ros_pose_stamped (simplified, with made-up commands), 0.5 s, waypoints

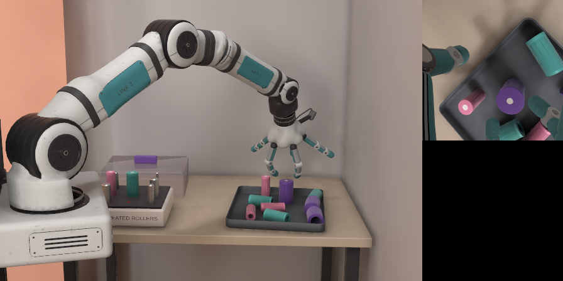R 716 448 113, 24 35 -91, -51 -75 -43, 87, tips 0 -52 147, 113 -37 129, 30 42 147, -30 42 147, -112 -36 130. Base. Camera 84 -1135 554, 24 95 -22, 97 -25 0
pose: {position: {x: 0.7158, y: 0.4477, z: 0.1130}, orientation: {x: -0.932, y: 0.290, z: -0.065, w: 0.208}}
gripper: {position: 0.0871}
thumb: {thumb_x: 0.0000, thumb_y: -0.0517, thumb_z: 0.1468}
index: {index_x: 0.1131, index_y: -0.0367, index_z: 0.1289}
middle: {middle_x: 0.0302, middle_y: 0.0416, middle_z: 0.1467}
ring: {ring_x: -0.0302, ring_y: 0.0418, ring_z: 0.1467}
little: {little_x: -0.1118, little_y: -0.0364, little_z: 0.1302}
base: {forward: 0.0000, left: 0.0000, turn_left: 0.000}

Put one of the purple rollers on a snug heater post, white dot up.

pose: {position: {x: 0.7183, y: 0.4536, z: 0.0798}, orientation: {x: -0.931, y: 0.294, z: -0.065, w: 0.207}}
gripper: {position: 0.0794}
thumb: {thumb_x: 0.0000, thumb_y: -0.0485, thumb_z: 0.1468}
index: {index_x: 0.1121, index_y: -0.0367, index_z: 0.1289}
middle: {middle_x: 0.0287, middle_y: 0.0388, middle_z: 0.1468}
ring: {ring_x: -0.0287, ring_y: 0.0390, ring_z: 0.1468}
little: {little_x: -0.1131, little_y: -0.0370, little_z: 0.1288}
base: {forward: -0.0002, left: 0.0000, turn_left: 0.000}
